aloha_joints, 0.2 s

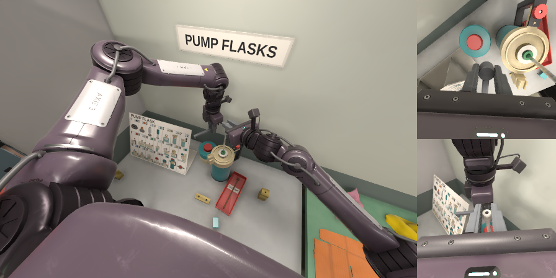R joints 44 28 -59 112 -24 -33 -119, 528 125 451, 57 75 -34, 79 -61 0, 15. L joints 105 28 -123 74 -68 19 -81, 585 212 330, 1 0 -100, -61 -80 -1, 25. Torso joints 881. Camera 127 31 847, 58 26 -77, 40 -92 0
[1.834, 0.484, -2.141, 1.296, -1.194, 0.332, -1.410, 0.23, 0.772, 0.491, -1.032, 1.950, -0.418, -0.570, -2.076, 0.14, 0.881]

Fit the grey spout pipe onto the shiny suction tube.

[1.833, 0.482, -2.141, 1.293, -1.195, 0.333, -1.411, 0.16, 0.762, 0.496, -1.047, 1.942, -0.394, -0.562, -2.102, 0.08, 0.881]
